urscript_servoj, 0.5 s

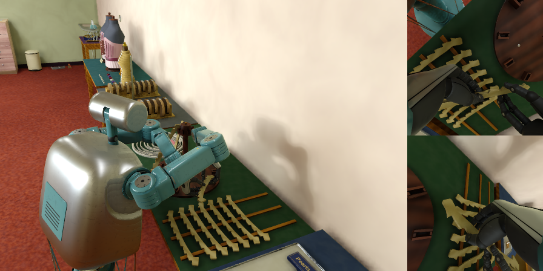R joints 124 12 -114 82 -80 104 -63, 537 -136 122, -42 -1 -91, 44 -88 -19, 20, tips 15 28 124, 21 63 125, 4 64 125. L joints 109 -18 -92 94 62 -90 -80, 463 -171 140, 89 -23 -39, 39 -6 92, 3, tips 15 -38 125, 21 -56 126, 4 -55 126. Torso joints 143. Base. Camera -361 -962 950, 65 62 -44, 71 -71 4
servoj([2.1703, 0.2079, -1.9958, 1.4266, -1.3960, 1.8151, -1.0920]) # right
rq_move(201) # right
set_thumb([0.015, 0.028, 0.124]) # right
set_index([0.021, 0.063, 0.125]) # right
set_middle([0.004, 0.064, 0.125]) # right
servoj([1.9067, -0.3125, -1.6126, 1.6385, 1.0835, -1.5683, -1.4032]) # left
rq_move(248) # left
set_thumb([0.015, -0.038, 0.125]) # left
set_index([0.021, -0.056, 0.126]) # left
set_middle([0.004, -0.055, 0.126]) # left
set_torso([0.143])
set_base([0.000, 0.000, 0.0000])

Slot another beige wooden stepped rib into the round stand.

servoj([2.1791, 0.2020, -1.9898, 1.4024, -1.3917, 1.8292, -1.1128]) # right
rq_move(167) # right
set_thumb([0.015, 0.020, 0.124]) # right
set_index([0.021, 0.072, 0.125]) # right
set_middle([0.004, 0.072, 0.125]) # right
rq_move(255) # left
set_thumb([0.015, -0.043, 0.124]) # left
set_index([0.021, -0.054, 0.125]) # left
set_middle([0.004, -0.052, 0.125]) # left
